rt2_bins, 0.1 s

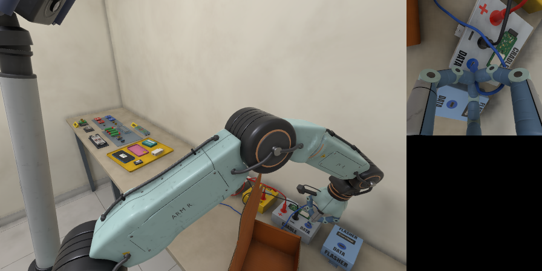R 575 -182 86, 8 26 -96, 100 -3 7, 2, tips 0 -7 132, 9 3 134, -9 4 134. Base. Camera -32 -291 629, 61 67 -43, 74 -67 1

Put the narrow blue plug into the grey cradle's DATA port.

0 128 128 127 128 128 128 255 128 128 128 128 128 128 128 128 128 128 128 128
